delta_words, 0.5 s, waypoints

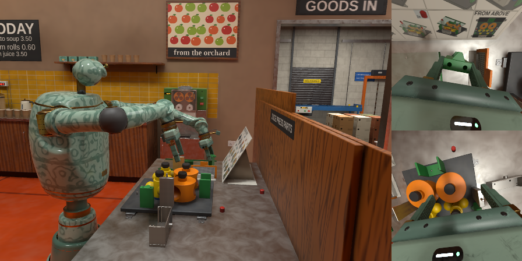R -66 316 1186, 33 94 -4, -8 -1 -100, 108. L 102 450 1655, 32 94 -9, -33 2 -95, 56. Base. Camera 1418, 0 17 99, 100 -2 0

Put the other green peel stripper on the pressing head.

R left 1 L left 36 up 108 near 15 cw 20 close 10 B500500500
